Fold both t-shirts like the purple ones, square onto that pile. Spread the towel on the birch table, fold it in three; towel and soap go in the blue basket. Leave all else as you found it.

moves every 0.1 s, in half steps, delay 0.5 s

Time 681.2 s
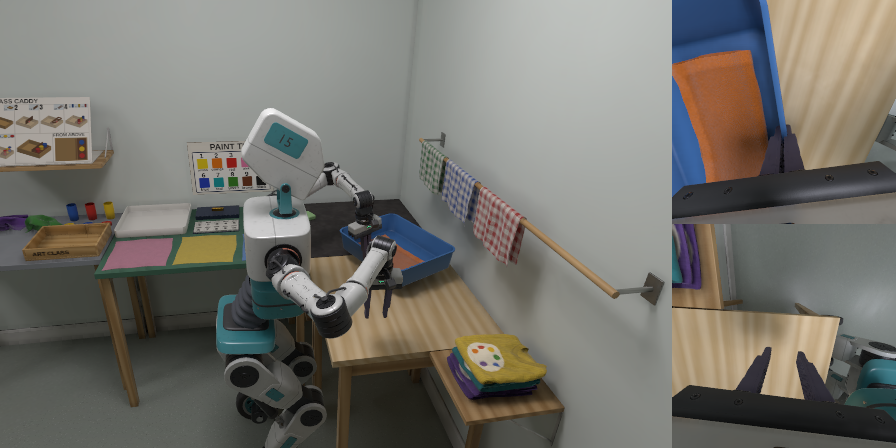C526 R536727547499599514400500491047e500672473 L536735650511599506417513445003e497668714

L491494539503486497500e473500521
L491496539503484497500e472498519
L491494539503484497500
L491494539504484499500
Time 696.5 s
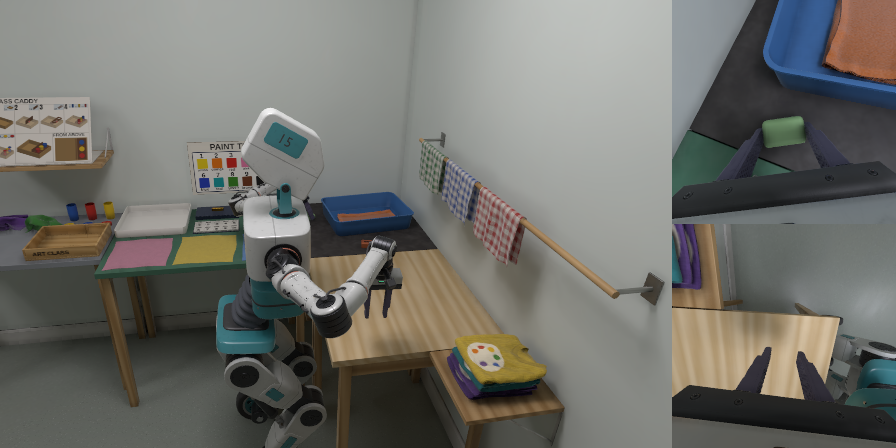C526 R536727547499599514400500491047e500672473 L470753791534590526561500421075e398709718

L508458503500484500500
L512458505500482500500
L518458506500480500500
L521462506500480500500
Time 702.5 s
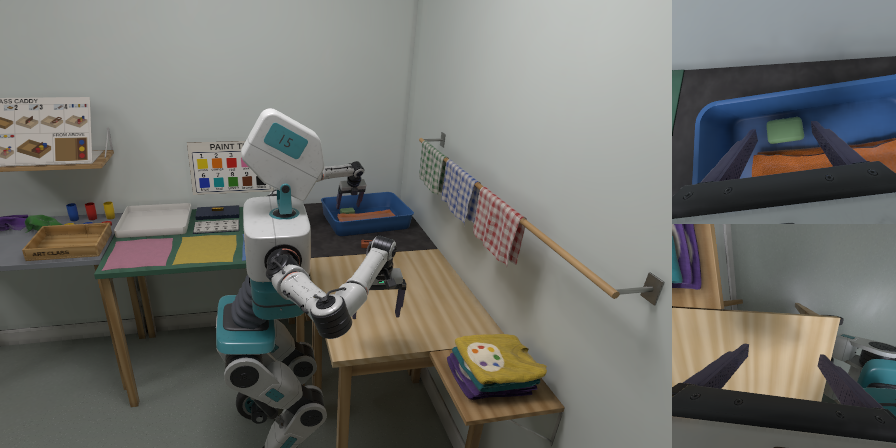C526 R536727547499599514400500491128e500672473 L521744802488591541596500528100e465681735

L499450456497508500500
L497458453498508501503
L498470449496512501500
L497480444493516501504
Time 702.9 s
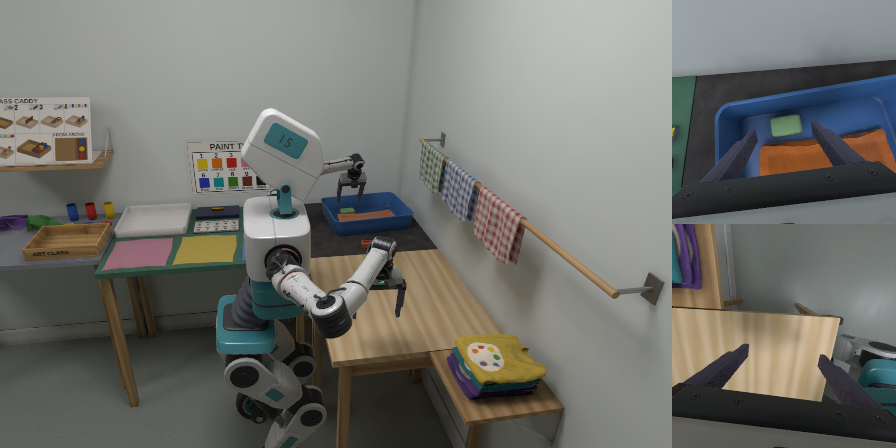C526 R536727547499599514400500491128e500672473 L522733798490591541597500525107e462677735

L494484437492516499500
L491488431492518499504
L489490425493518501500
L488490424491518502504
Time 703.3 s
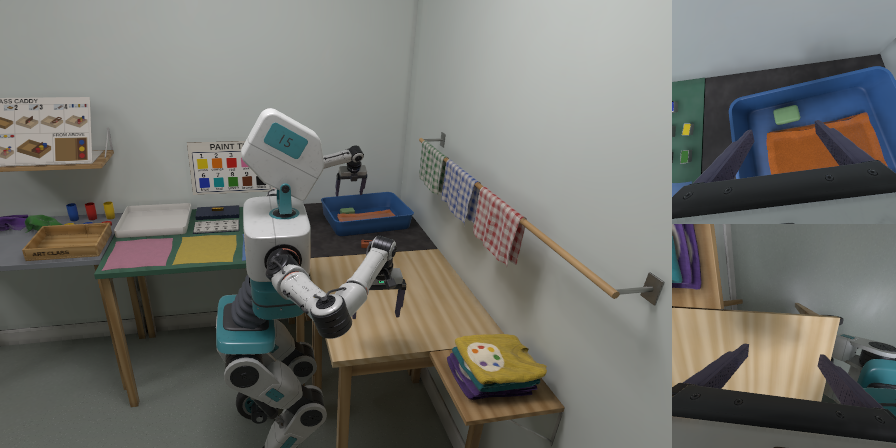C526 R536727547499599514400500491128e500672473 L521722789493591541598500518113e457675736

L488492421490518501500
L487496419490518501503
L488498421490520501500
L489498423490520501500
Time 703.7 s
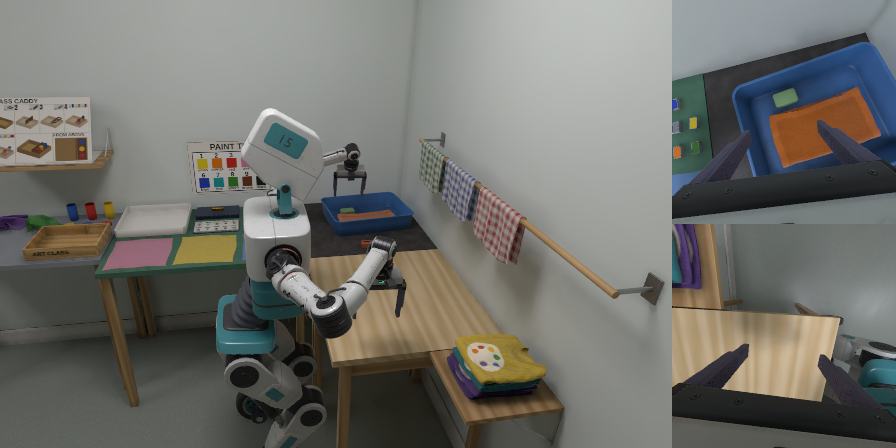C526 R536727547499599514400500491128e500672473 L520718775498593537600500505121e450676737

L490500424491518502500
L493502427493520504500
L494504429491520505500
L493504430490520503500
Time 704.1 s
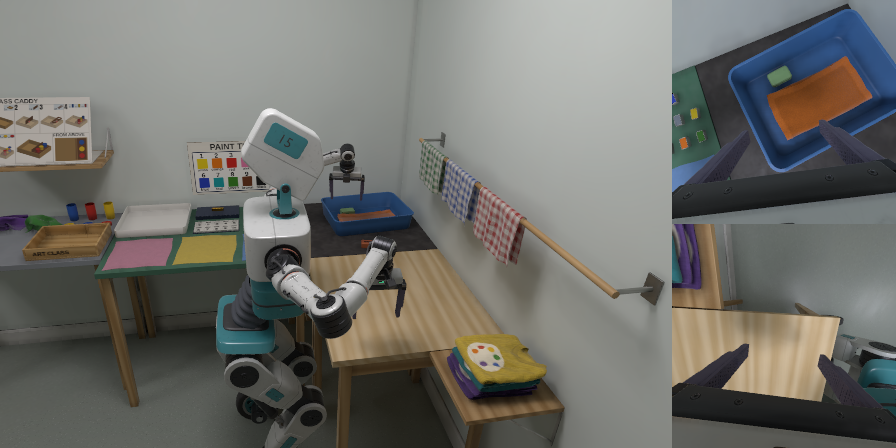C526 R536727547499599514400500491128e500672473 L517716758503595532600500491128e445678737

L493504433491518502500e496492498
L494506434494518502500
L497504437494518502500
R500500500 L495506441493516504500
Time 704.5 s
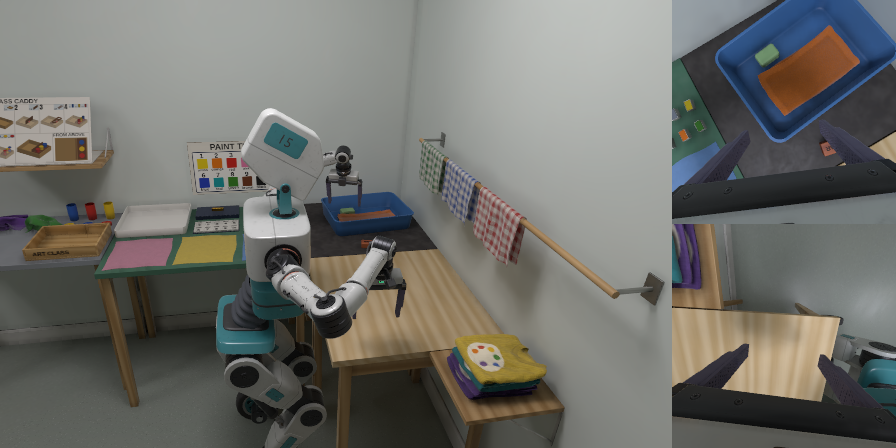C526 R536727547499599514400500491128e500672473 L515716741506596526597500476128e442679738

L495506444494516502500
L494508447494516502500
L495508451494514502500
L496506456496512501500
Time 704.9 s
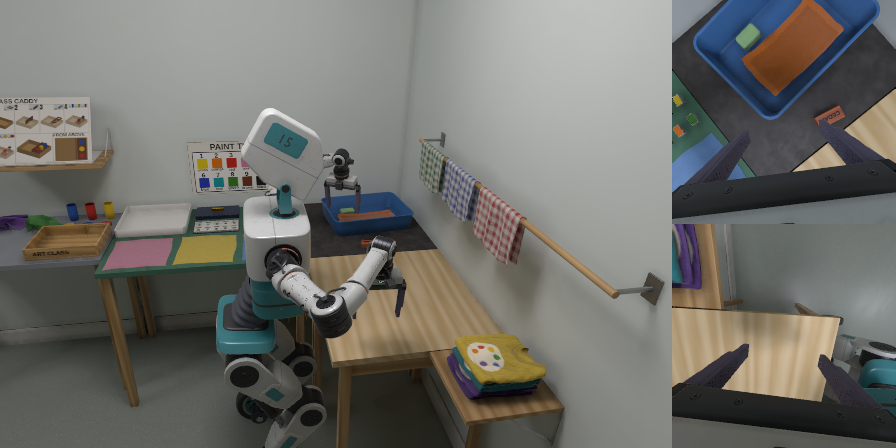C526 R536727547499599514400500491128e500672473 L513716726508598520593501462128e442678737

L496506459496510501500
L497506466496510501500
L499504480
hold
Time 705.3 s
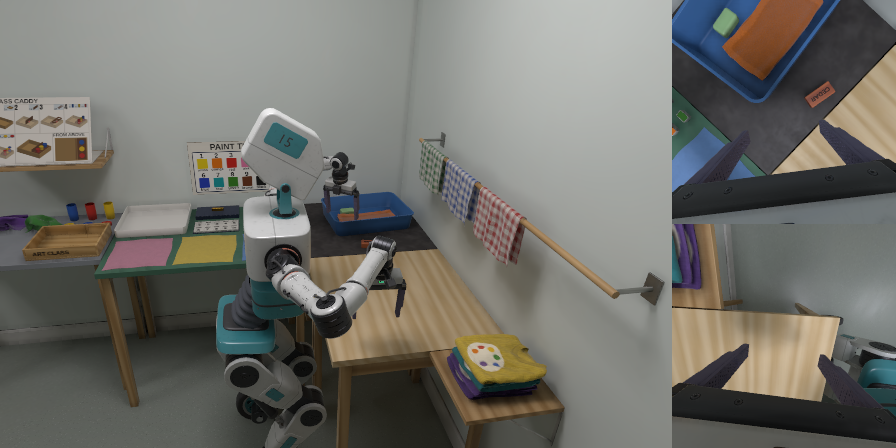C526 R536727547499599514400500491128e500672473 L512718714508598516587501451128e444677737

hold
hold
hold
hold
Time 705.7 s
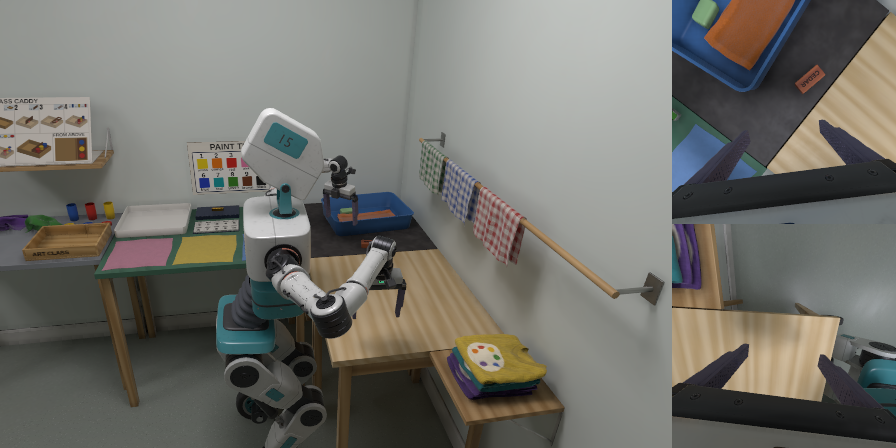C526 R536727547499599514400500491128e500672473 L511719705508599512583500444128e447676737

hold
hold
hold
hold
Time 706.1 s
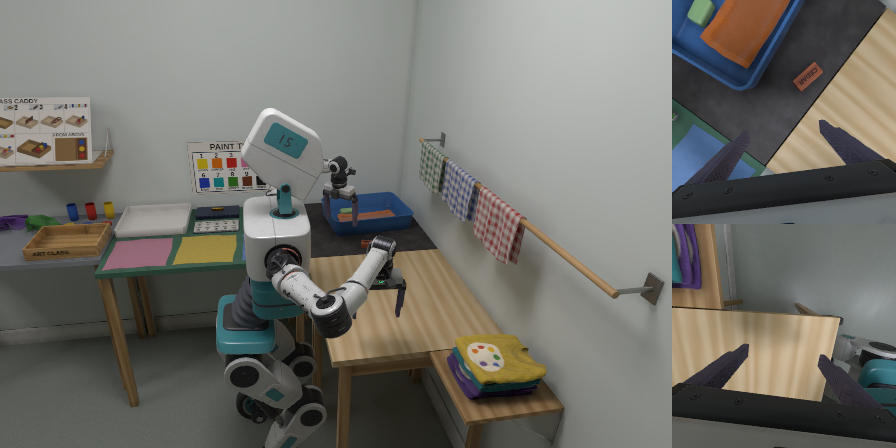C526 R536727547499599514400500491128e500672473 L511719704508599512582500443128e447676737

hold
hold
hold
hold
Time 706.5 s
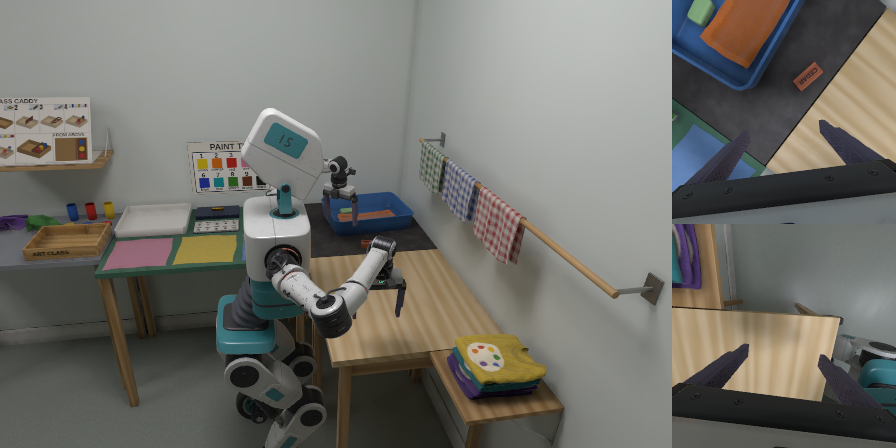C526 R536727547499599514400500491128e500672473 L511719704508599512582500443128e447676737

done
